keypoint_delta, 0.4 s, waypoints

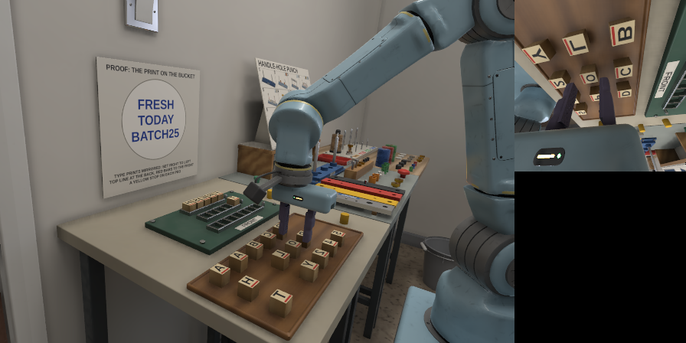R 71 238 523, 0 100 1, -85 0 52, 35. Camera 291, 2 25 97, 100 -8 0

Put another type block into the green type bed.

R503523499
